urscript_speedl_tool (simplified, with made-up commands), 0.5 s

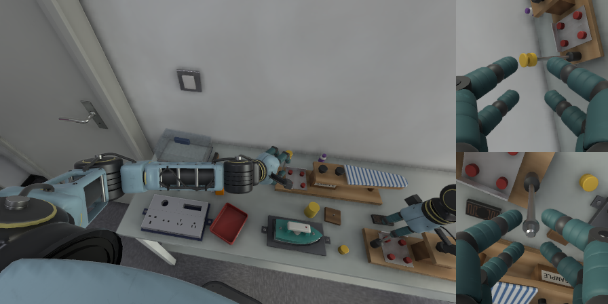R 498 606 194, -1 100 8, -98 1 -22, 16, tips 18 -16 131, 19 16 131, -19 16 131, -19 -16 131. L 160 514 354, 62 57 54, -29 80 -52, 25, tips 19 21 131, 19 -21 131, -19 -21 131, -19 21 131. Base. Head 23 52. Camera 1569, 0 79 62, 100 0 0

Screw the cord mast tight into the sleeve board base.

right: speedl(in_tool([0.005, 0.020, -0.001, -0.09, -0.01, -1.10]), a=5)
right: rq_move(218)
right: set_thumb([0.000, 0.000, 0.000])
right: set_index([0.000, 0.000, 0.000])
right: set_middle([0.000, 0.000, 0.000])
right: set_ring([0.000, 0.000, 0.000])
left: speedl(in_tool([0.000, 0.000, 0.000, 0.00, 0.00, 0.00]), a=5)
left: rq_move(196)
left: set_thumb([0.000, 0.000, 0.000])
left: set_index([0.000, 0.000, 0.000])
left: set_middle([0.000, 0.000, 0.000])
left: set_ring([0.000, 0.000, 0.000])
set_base([0.000, 0.000, 0.000])
set_head([0.00, 0.00])
